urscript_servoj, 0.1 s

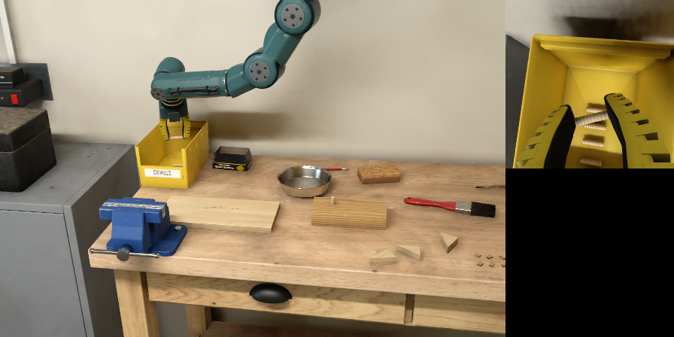R joints 96 -6 26 64 -21 -75 67, -179 -382 104, -36 -13 -92, -36 93 1, 38. Torso joints 573. Base. Camera 1429 208 731, -89 -20 -40, -20 98 -4
servoj([1.6786, -0.1004, 0.4508, 1.1217, -0.3657, -1.3081, 1.1652])
rq_move(149)
set_torso([0.573])
set_base([0.000, 0.000, 0.0000])

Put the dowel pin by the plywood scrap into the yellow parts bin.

servoj([1.7133, -0.0062, 0.3471, 0.9771, -0.3823, -1.1457, 1.1915])
rq_move(158)
